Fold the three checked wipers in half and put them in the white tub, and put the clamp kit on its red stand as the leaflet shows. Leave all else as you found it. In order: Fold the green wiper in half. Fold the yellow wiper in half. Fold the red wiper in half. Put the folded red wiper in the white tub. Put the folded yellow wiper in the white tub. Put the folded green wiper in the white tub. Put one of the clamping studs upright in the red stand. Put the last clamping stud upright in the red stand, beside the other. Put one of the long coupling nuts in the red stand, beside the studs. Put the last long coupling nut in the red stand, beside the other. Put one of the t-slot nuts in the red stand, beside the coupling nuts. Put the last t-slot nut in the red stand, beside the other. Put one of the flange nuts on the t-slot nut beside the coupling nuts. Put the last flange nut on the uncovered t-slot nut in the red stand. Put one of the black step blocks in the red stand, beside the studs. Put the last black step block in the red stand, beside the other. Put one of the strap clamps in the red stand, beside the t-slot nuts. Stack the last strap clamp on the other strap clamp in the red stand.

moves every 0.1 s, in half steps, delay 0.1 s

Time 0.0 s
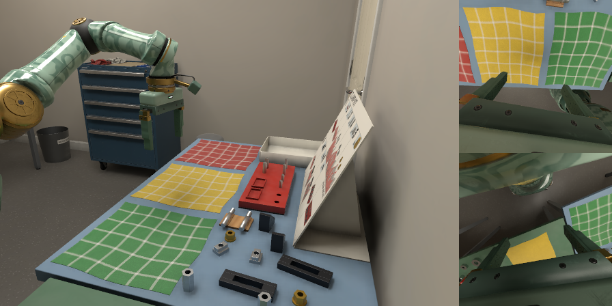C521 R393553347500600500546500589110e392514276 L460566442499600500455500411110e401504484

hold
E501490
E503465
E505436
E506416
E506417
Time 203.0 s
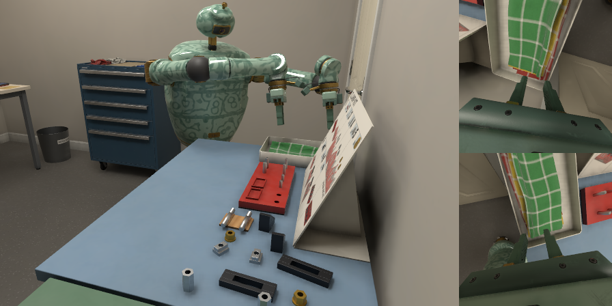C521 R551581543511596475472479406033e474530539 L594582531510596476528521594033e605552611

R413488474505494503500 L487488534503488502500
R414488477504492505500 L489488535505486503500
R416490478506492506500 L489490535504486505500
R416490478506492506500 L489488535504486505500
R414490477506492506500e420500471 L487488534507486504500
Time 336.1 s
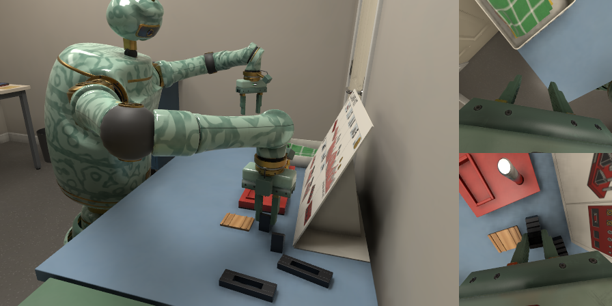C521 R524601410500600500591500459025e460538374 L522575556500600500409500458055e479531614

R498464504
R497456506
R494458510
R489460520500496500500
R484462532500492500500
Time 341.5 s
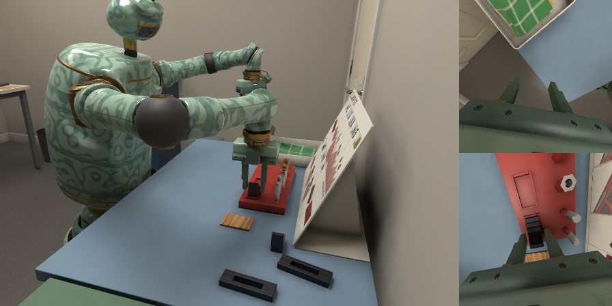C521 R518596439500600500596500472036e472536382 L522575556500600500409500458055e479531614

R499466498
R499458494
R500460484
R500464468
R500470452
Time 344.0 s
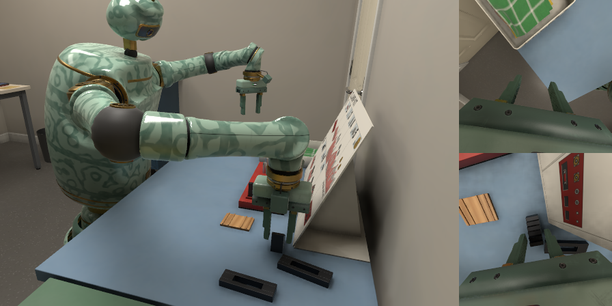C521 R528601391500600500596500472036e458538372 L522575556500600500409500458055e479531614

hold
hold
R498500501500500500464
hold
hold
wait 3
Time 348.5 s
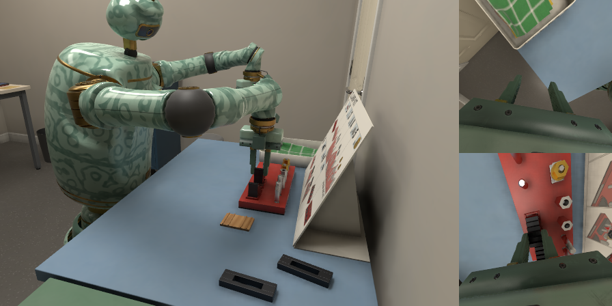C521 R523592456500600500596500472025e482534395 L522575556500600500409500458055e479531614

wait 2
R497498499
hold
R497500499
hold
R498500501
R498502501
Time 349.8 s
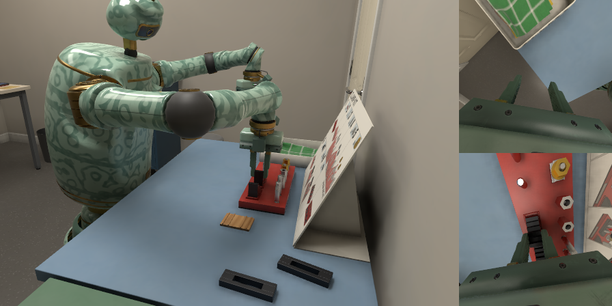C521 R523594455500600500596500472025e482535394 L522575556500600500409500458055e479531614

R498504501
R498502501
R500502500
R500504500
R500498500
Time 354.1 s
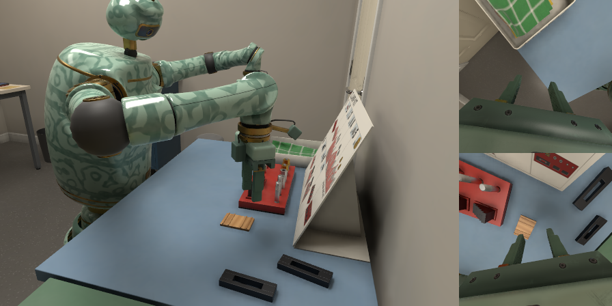C521 R514583405500600500530500405045e451535369 L522575556500600500409500458055e479531614

R493510439499528498500
R493510439499528498500
R493510439500528500500
R493512439498528501500
R493512439498528501500
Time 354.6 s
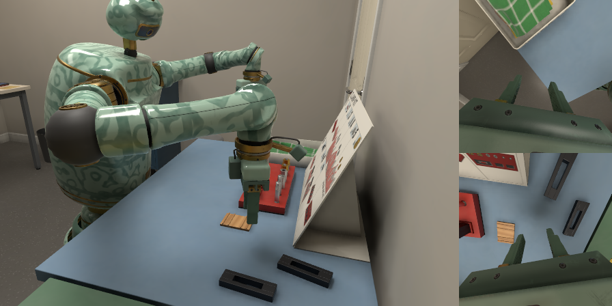C521 R512586389500600501504501400045e443537366 L522575556500600500409500458055e479531614

R494510441500528500500
R494512441499530498500
R494516446499528498500
R496520452498524501500
R498524455498520501500
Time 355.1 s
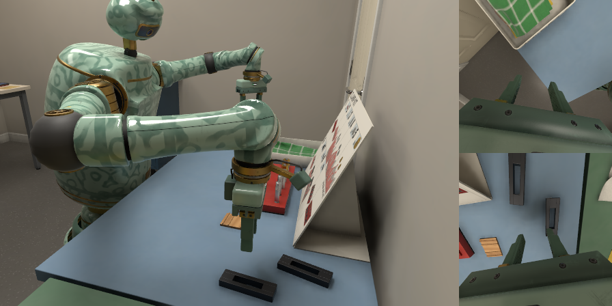C521 R511590373500600500478500403045e438539364 L522575556500600500409500458055e479531614

R499530462500518500500
R499532470499514498500
R499534478499510498500
R498534485
R499530494500500500500
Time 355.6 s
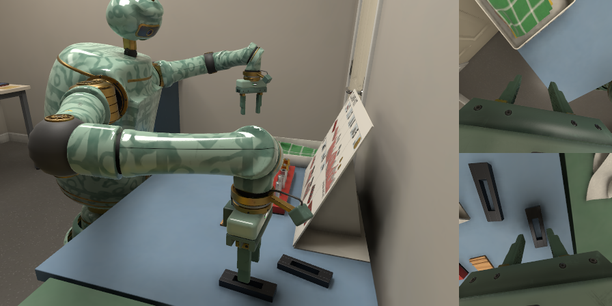C521 R511598364500600500463500407045e438541364 L522575556500600500409500458055e479531614

R499526498
R500520500
R498516501
R498508501
hold
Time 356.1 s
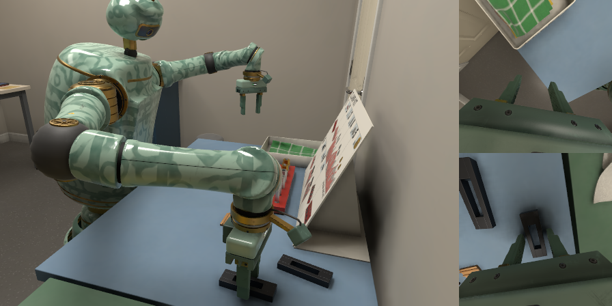C521 R511605363500600500463500407045e438542364 L522575556500600500409500458055e479531614

hold
R497500499500500500496
R496500500500500500460
R496500500500500500460
hold
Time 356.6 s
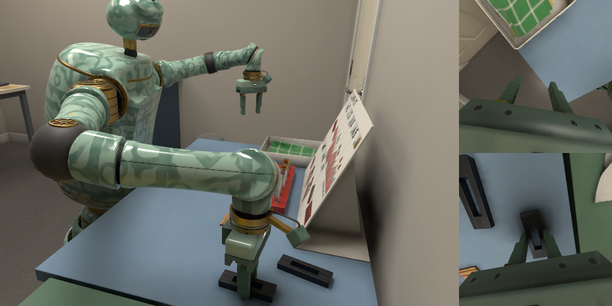C521 R510606363500600500463500407031e438543364 L522575556500600500409500458055e479531614

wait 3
R498482501
R498466501
R499456507
R499454514500498500500
R500456528500486500500
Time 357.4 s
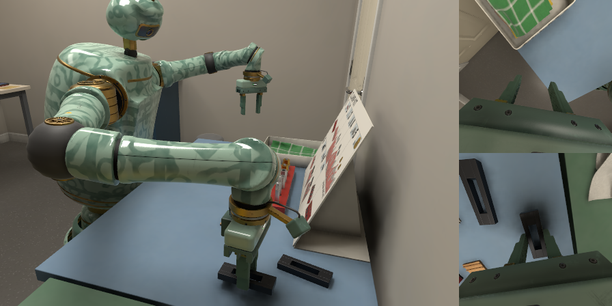C521 R510601363500600500463500407031e437542364 L522575556500600500409500458055e479531614

R501458538500474500500
R503458549500470500500
R503458558500468500500e508482502
R504462560500468500500
R502464561500468500500
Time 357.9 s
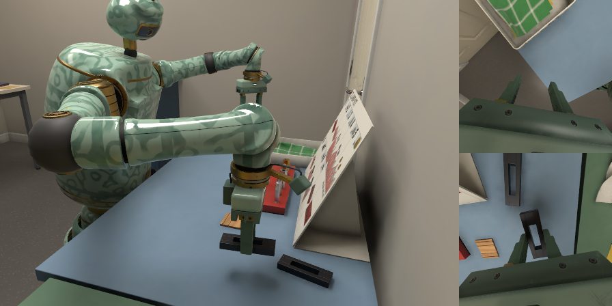C521 R511590374500600500483500401031e438539364 L522575556500600500409500458055e479531614

R504474560500468500500
R505478562500468500500
R505482562503470501500
R503486563503470501500
R503488563500470500500
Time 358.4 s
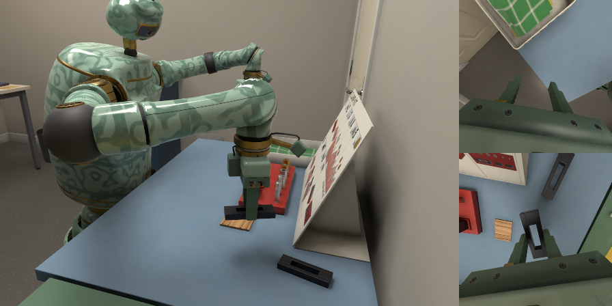C521 R512583390500600500513500401031e444536366 L522575556500600500409500458055e479531614

R504488564500468500500
R506488563500468500500
R506488563500470500500
R506486563502470499500
R505486562502470499500
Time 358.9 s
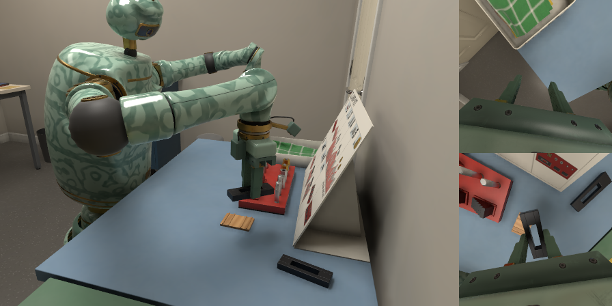C521 R514581407500600499541499409031e452534370 L522575556500600500409500458055e479531614

R506488563500470500500
R507492565500468500500
R510494566500470500500e542484529
R512496569502472499500
R515496570502472499500
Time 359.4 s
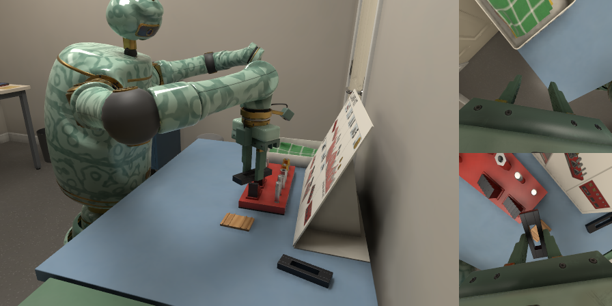C521 R516579425500600499565500424031e462531376 L522575556500600500409500458055e479531614

R516498572500472500500
R516500572500472500500
R517500573502472499500
R517500571502474499500
R517500571500472500500
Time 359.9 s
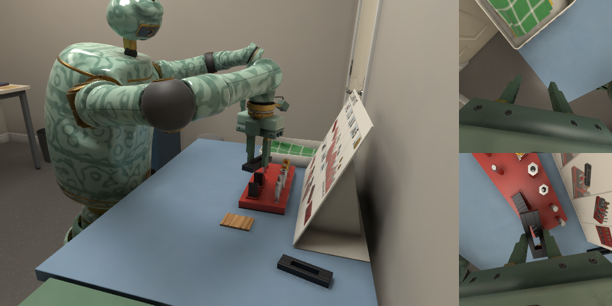C521 R520579444500600500583500444031e475529387 L522575556500600500409500458055e479531614

R516500569500472500500
R516502569501474497500
R515504567501482497500
R516506565500488500500
R515510563500492500500
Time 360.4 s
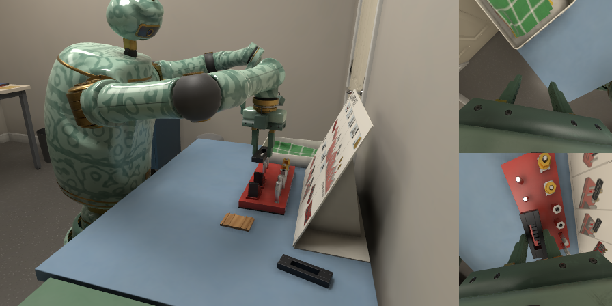C521 R525580463500600500593500464031e486528402 L522575556500600500409500458055e479531614

R514512561502492499500
R514514557501492497500
R513514550499492498500
R509516536
R507518524
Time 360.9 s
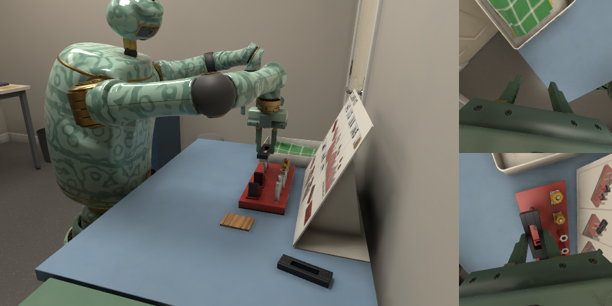C521 R529585479500600499596500472031e492530416 L522575556500600500409500458055e479531614

R503514510502500499500
R500510504
R498506501
hold
R497498499
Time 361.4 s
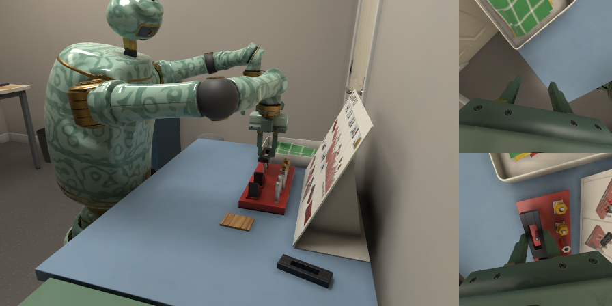C521 R530589482500600500596500473031e494533419 L522575556500600500409500458055e479531614

hold
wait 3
R500498500
R501500502
R499504503
R499504503
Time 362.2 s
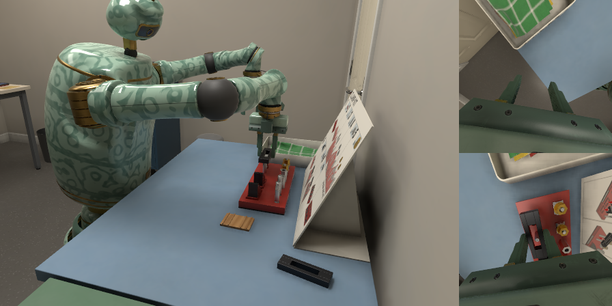C521 R530589483500600500596500472031e494533419 L522575556500600500409500458055e479531614

R498504501
R500504500
R499506498
R497508499
R497508499
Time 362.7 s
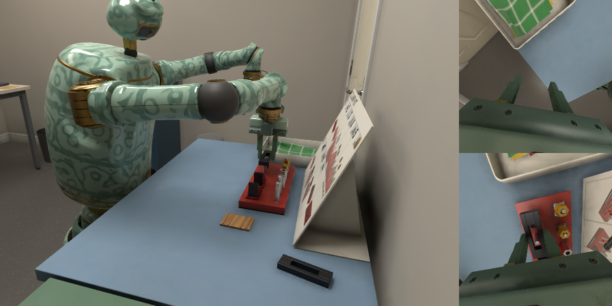C521 R530592483500600500596500473031e494534419 L522575556500600500409500458055e479531614

R498508501
R500508500
R500508500
R499508498
R497508499
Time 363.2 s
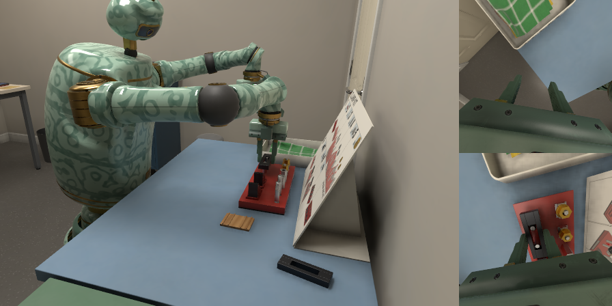C521 R530595483500600500596500472031e494536419 L522575556500600500409500458055e479531614

R497508499
R498508501
R498506501
R498506501
R497508499
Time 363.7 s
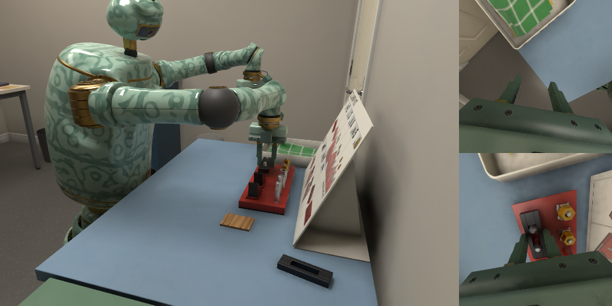C521 R530597483500600500596500472031e494537419 L522575556500600500409500458055e479531614

R499508498
R500508500
R500508500
R497508499
R497506499
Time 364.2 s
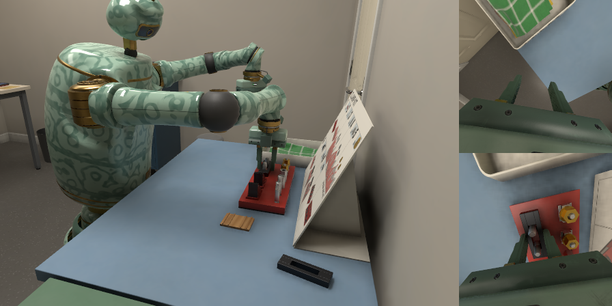C521 R530600483500600500596500473031e494539419 L522575556500600500409500458055e479531614

R498498501
hold
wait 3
R499498498
R499498498500500500511
hold
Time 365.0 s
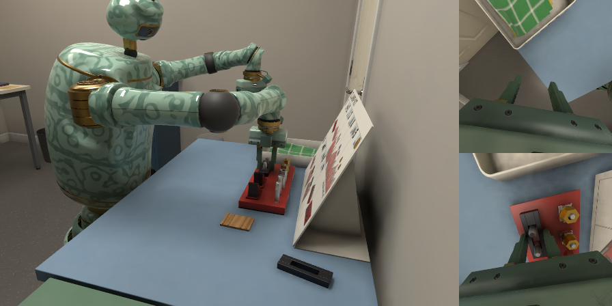C521 R530600483500600500596500473031e494539420 L522575556500600500409500458055e479531614

hold
hold
R498480501
R497460499
R498452497
R498454492
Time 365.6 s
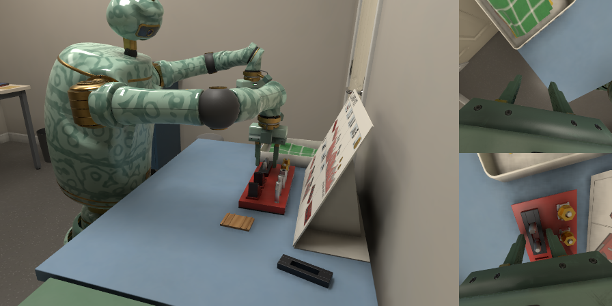C521 R530596483500600500596500472042e494537419 L522575556500600500409500458055e479531614

R496456484500506500500
R492460477500512500500
R491464468500516500500
R489468460500516500500
R487476450500522500500
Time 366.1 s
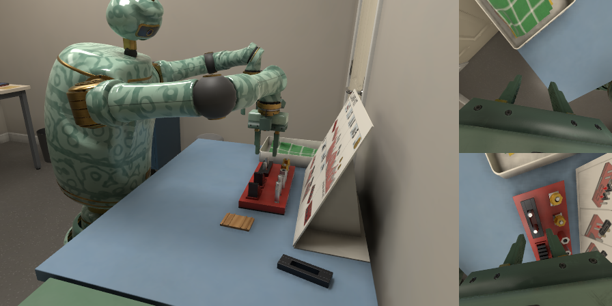C521 R529585478500600500594500465042e492530414 L522575556500600500409500458055e479531614

R484484444500528500500
R483490438501532502500
R483494434499534503500
R482496432498532501500
R482494432500532500500
